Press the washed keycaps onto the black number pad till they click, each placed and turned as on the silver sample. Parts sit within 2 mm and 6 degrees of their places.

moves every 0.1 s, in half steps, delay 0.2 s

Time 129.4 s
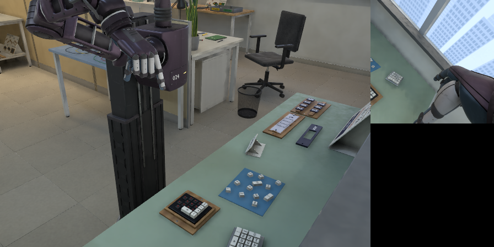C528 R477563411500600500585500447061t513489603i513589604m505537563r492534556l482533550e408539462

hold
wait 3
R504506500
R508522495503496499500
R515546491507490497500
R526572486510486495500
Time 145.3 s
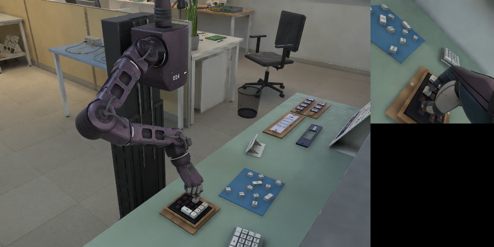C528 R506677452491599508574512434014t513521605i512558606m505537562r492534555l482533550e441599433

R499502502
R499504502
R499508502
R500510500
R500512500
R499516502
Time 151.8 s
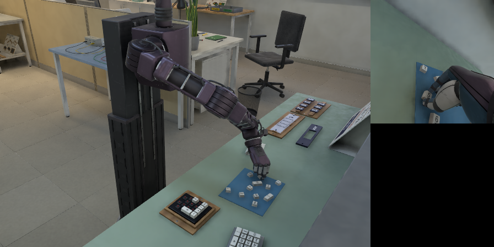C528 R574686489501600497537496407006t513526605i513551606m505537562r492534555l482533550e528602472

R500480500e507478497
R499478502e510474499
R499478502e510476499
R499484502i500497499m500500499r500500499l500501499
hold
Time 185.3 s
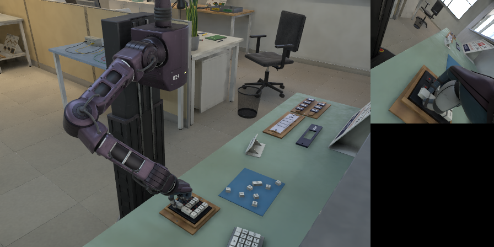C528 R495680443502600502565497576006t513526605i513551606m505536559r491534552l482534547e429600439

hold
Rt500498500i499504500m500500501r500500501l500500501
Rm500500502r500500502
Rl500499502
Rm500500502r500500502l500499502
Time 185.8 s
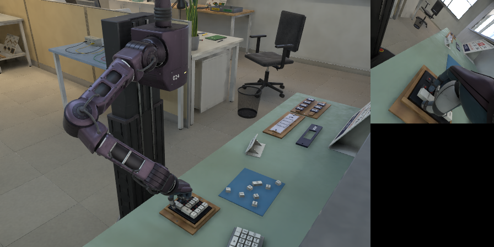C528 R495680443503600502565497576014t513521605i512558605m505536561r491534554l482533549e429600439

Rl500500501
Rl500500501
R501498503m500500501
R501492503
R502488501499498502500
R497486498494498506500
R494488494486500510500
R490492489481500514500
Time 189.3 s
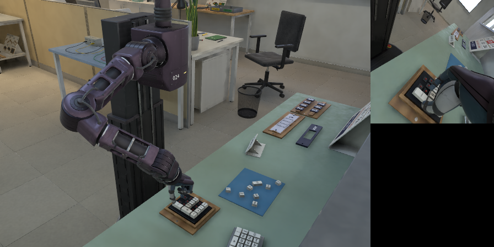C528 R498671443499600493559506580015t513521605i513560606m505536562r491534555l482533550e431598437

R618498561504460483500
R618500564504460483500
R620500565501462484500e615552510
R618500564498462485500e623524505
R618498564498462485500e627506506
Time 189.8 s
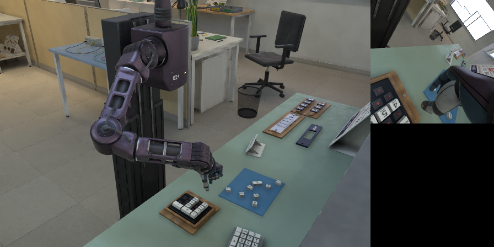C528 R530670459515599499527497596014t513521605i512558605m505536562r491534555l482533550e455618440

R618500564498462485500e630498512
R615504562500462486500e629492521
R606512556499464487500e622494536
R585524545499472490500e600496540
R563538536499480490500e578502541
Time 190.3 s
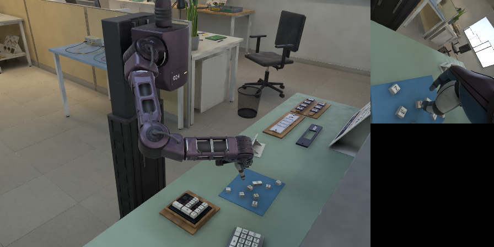C528 R557671473526597504497496600014t513521605i512558605m505536562r491534555l482533550e487618444

R536544521500490493500
R515540510499496497500
R502526504
hold
hold
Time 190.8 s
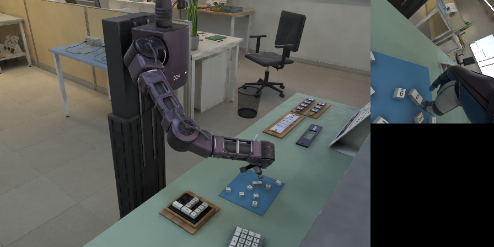C528 R569680479530595508484497599014t513521605i512558605m505536562r491534555l482533550e499620452

hold
R497512501
R494522501
R496526502
R499520502
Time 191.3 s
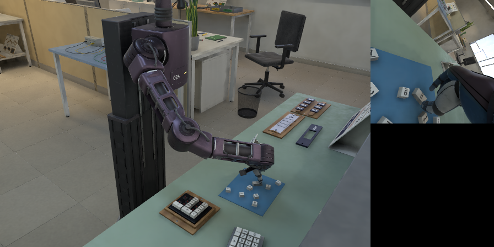C528 R568683479530595508484497599014t513521605i512558605m505536562r491534555l482533550e499621453

R499514502
R499508502
R501504503
hold
hold
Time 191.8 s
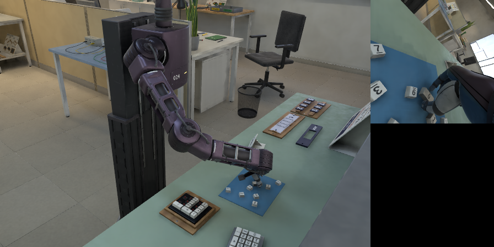C528 R568686479530595508484497599014t513521605i512558605m505536562r491534555l482533550e500622455

Rt500505500i501495500
hold
Rt500505500i500495500
Rt500505500i500495500
Rt500505500i500495500
Rt500506500
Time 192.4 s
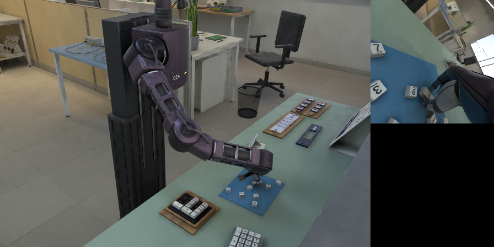C528 R568686479530595508484497599007t513525605i513553606m505536562r491534555l482533550e500622455

Rt500504499i500496499m500500499
Rm500500498r500500499l501500499
Rr500500498l501500498
R499496502m500500498
R499490502
R499482502
R501478503
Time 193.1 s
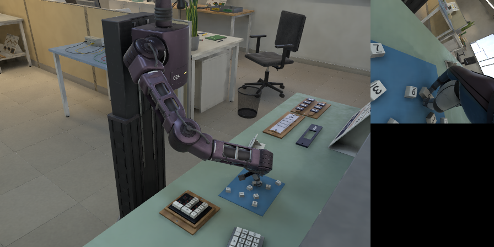C528 R568686479530595508484497599005t512526605i513551606m505536560r492534553l482533548e499622454

R499478502
R499480502
hold
R501494503
hold
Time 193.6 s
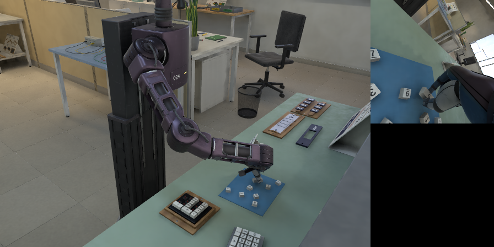C528 R568681479530595508484497599005t512526605i513551606m505536560r492534553l482533548e498621452

hold
hold
R497476501
R488454497500496500500
R464444486500488500500e470466454
R434454477500480500500e457452441
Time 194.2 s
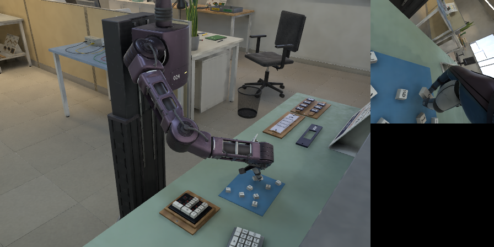C528 R566675478530595508482497598005t512526605i513551606m505536560r492534553l482533548e497619450

R402470463500470500500e439446435
R383486456500464500500e432442440
R375496453502462501500e431444449
R371500453502462501500e431446456
R371500453501460503500e434442462
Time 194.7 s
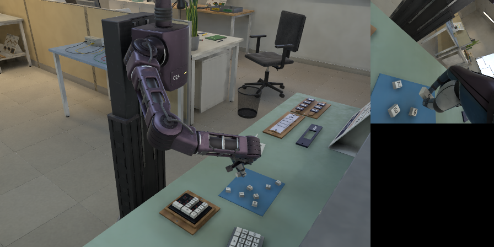C528 R541670468527595516457498590005t512526605i513551606m505536560r492534553l482533548e482606436

R371500453501460503500e437444469
R377500454501462503500e441448477
R382504458501464503500e444456483
R398510463501468503500e454468490
R417518470502474501500e463484495
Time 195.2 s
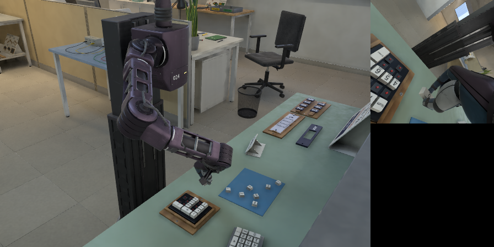C528 R510670457520595523431497572005t512526605i513551606m505536560r492534553l482533548e466593429

R446528480500484500500
R473532490499490502500
R489524498499496502500
hold
hold
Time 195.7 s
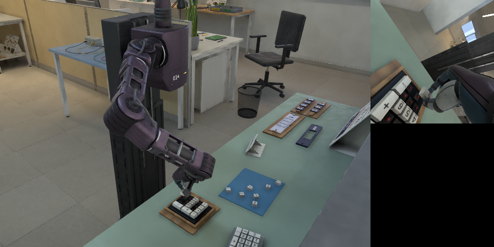C528 R500676454517595526423497564005t512526605i513551606m505536560r492534553l482533548e462593428

hold
R502504501
R503508499
R502514501500498500500
R501514503
R499512502
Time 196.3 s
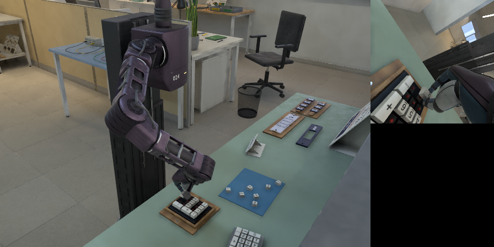C528 R500678453517595526423497564005t512526605i513551606m505536560r492534553l482533548e463594429

R500506500t501503499i500498499m500500499r500500499
Rt500501500i500499500m500500499r500500499
R501500503t500499500i500501500m500500501r500500501
Rt500497500i500503500m500500501r500500501
Rt500495500i500505500
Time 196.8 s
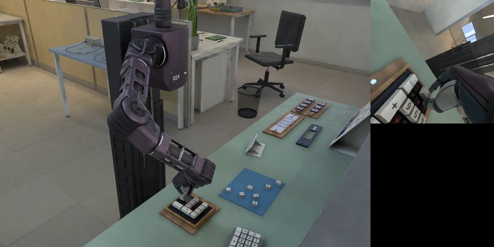C528 R500680453517595526423497564006t512525605i513552606m505537559r492534553l482533548e463595429

Rt500494500i499507500m500500501r500500501l500500501
Rt500497500i499504500
Ri500502499m500500502r500500501l500500501
Rr500500501l500500501
Rl500500501
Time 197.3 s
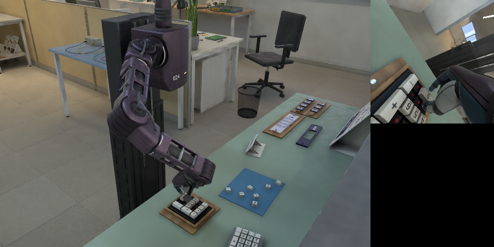C528 R500680453517595526423497564014t512520605i513558605m506537562r492534554l482533549e463595429

Rr500500501
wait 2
R501492503
R502488501498500499500
R504486498494500494500
R508488495489500488500
R513490491486500484500
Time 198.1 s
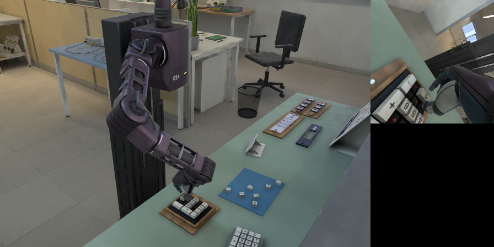C528 R501678453519595524423499564014t512520605i513558605m506537562r492534555l482533550e462594429

R516494489486500484500
R512498493490500489500i500499500
hold
hold
hold
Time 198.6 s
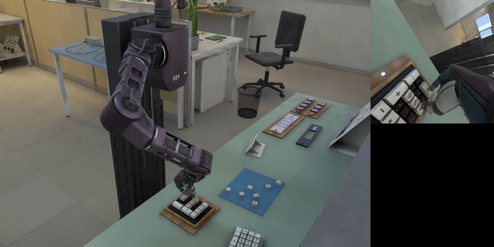C528 R504677451528595516423513563014t512520605i513557605m506537562r492534555l482533550e459592428

R502502501
R502504501
R501506503
R499508502
R499512502
R500514500i500501501
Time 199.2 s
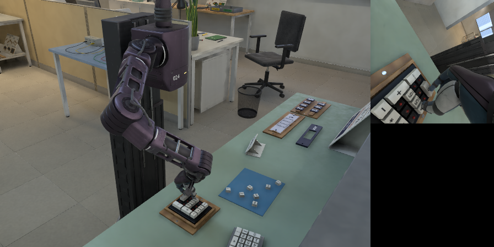C528 R504678451528595516423512563014t512520605i513556605m506537562r492534555l482533550e460592428

R502514501
hold
Ri500503501
Ri500504502
Ri500505502
R503506499
R503498499i500506501
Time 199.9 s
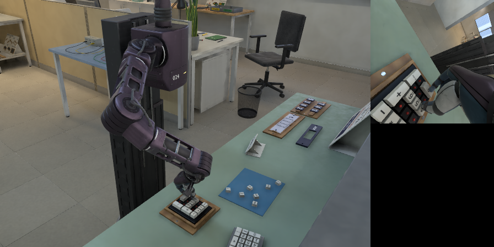C528 R503678451528595516423512563013t512520605i513555605m506537562r492534555l482533550e460593428

R506484502500504500500i500506501
R513466506502508504500
R532458513505518508500i500499500e517482496
R559466523504532512500
R585478533503550514500i500497499
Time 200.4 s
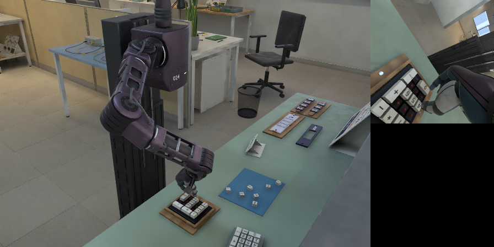C528 R506673452527595516427509568016t512520605i513561606m506537562r492534555l482533550e460591428

R604488538502562515500
R613494542504568517500
R617496544506570516500
R620498546506572513500e572514518
R621500544502572511500e572508520
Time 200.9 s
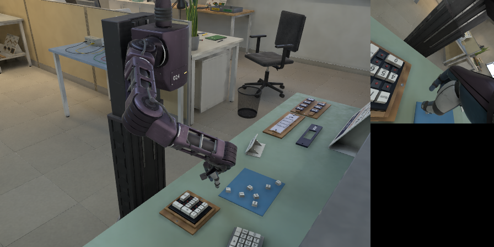C528 R531670460519598508469499595014t512520605i513558605m506537562r492534555l482533550e476594430

R619500543500570512500e570504524
R619498543501572510500e573504528
R622498543501572510500e574500533
R622500543503572509500e581496540
R616504541505570508500
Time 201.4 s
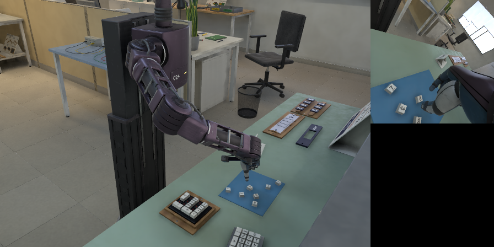C528 R561670470510600500530497595014t512520605i513558605m506537562r492534555l482533550e496595436

R610510540505566508500
R593522533504556505500
R572534525502542504500
R545542515502528501500
R522544507500514500500
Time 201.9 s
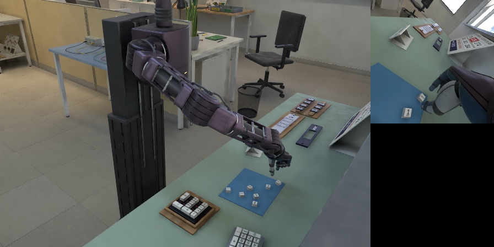C528 R587675479502600502575497566014t512520605i513558605m506537562r492534555l482533550e514597449

R505532503498506499500
R501516503
hold
hold
hold
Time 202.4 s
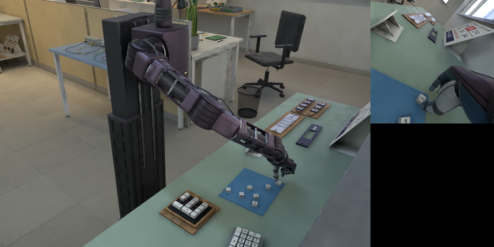C528 R589680480503600502578497563014t512520605i513558605m506537562r492534555l482533550e516602454

R496510502
R496520502
R496524502
R498522503
R500514504
R501508503
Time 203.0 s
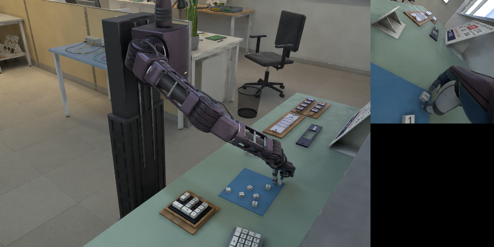C528 R588685480503600502578497563014t512520605i513558605m506537562r492534555l482533550e515606456

R499502502
hold
R499500502
Rt500507499i500496500
hold
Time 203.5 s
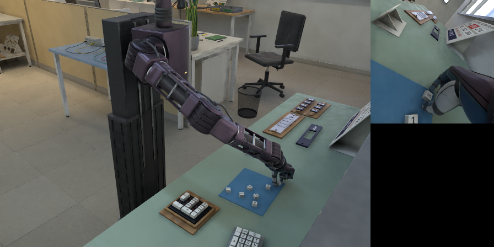C528 R588686480503600501578497563014t512520605i513558605m506537562r492534555l482533550e515607457

Ri500496500
Rt500504500i500495500
Rt500503500
Rt500499500i500499500
R499498502t500502499i500497499m500500499r500500499
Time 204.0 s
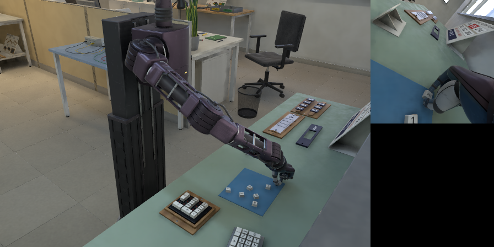C528 R588686480503600502578497563005t512527605i513553606m506537562r492534555l482533550e516607457

R499494502m500500498r500500498l500500499
R499488502t501504499i501496499l500500498
R501482503m500500498
R501480503r500501499e501478491
R499478502e504476491
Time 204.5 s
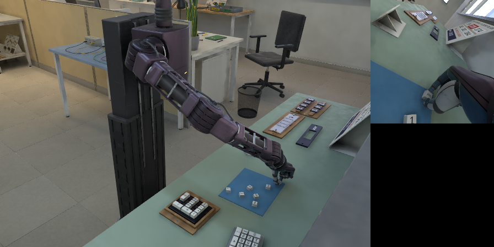C528 R589684480503600501578497563005t513527604i513552605m506537560r492534554l482533548e515605455

R499480502m500500499
R498486503
hold
hold
hold
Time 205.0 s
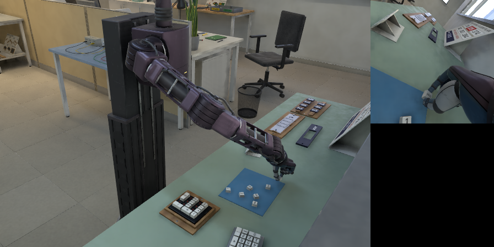C528 R588680480503600501578497563005t513527604i513552605m506537559r492535553l482533548e516601454

R497478501500498500500
R487456499500494500500
R462448490500480500500
R432456480500464500500
R405470467502448501500e434490443
R386482463502436501500
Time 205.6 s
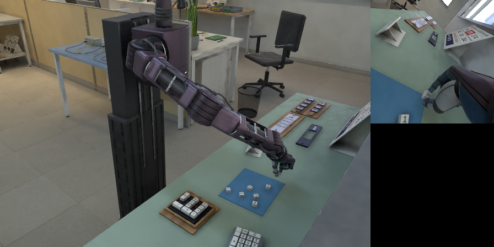C528 R582672477503600502569497572005t513527604i513552605m506537559r492535553l482533548e510595446

R378492460502432501500
R374498460502430501500
R374500460501430503500e440492468
R372500458499430502500
R372500458499428502500
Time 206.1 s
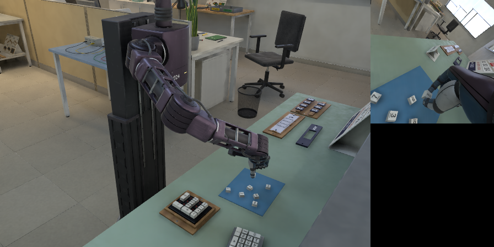C528 R555670468502600503526497597005t513527604i513552605m506537559r492535553l482533548e492595435

R372500458501428503500
R372500458501428503500
R374500460501430503500e450474482
R376502461501432503500e458468485
R384504462501436503500e458472487
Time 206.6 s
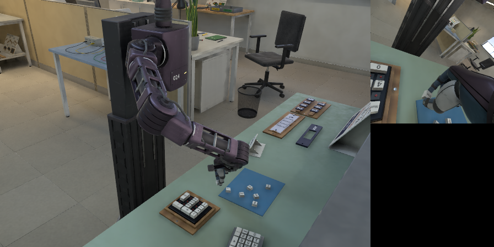C528 R523670458500600503466497594005t513527604i513552605m506537559r492535553l482533548e478591429

R400512467499444502500
R419518474499456502500
R444526483499470502500
R471530493499484502500
R489522498
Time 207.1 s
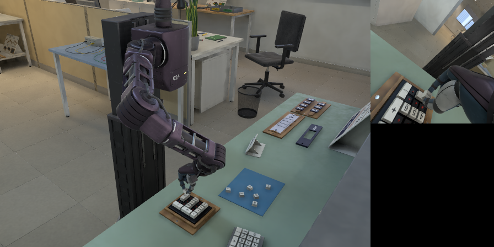C528 R499672449498600502427497569005t513527604i513552605m506537559r492535553l482533548e469588428

R497508501500498500500
R500500500500498500500
hold
hold
R502504501
